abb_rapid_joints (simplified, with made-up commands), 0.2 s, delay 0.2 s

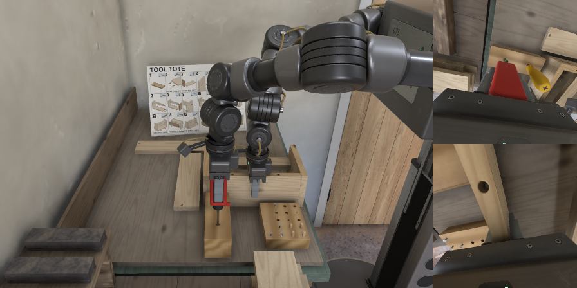R joints 85 -12 -121 69 -60 6 -6, 503 44 76, 0 0 -100, 0 -100 0, 18. L joints 102 16 -125 76 -61 18 -28, 618 204 204, 2 0 -100, 1 -100 0, 42. Torso joints 836. Base. Camera 631 883 741, -1 -86 -51, -100 1 1
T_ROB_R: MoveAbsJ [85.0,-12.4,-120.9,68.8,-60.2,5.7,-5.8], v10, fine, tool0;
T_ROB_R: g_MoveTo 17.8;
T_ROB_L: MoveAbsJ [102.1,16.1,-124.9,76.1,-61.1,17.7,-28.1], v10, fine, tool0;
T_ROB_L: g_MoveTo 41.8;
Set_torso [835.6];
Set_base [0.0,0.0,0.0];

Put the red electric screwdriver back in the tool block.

T_ROB_R: MoveAbsJ [85.4,-12.8,-120.9,69.3,-61.0,5.4,-5.1], v10, fine, tool0;
T_ROB_R: g_MoveTo 0.0;
T_ROB_L: MoveAbsJ [98.7,15.9,-125.4,74.9,-59.2,15.4,-28.5], v80, fine, tool0;
T_ROB_L: g_MoveTo 32.2;
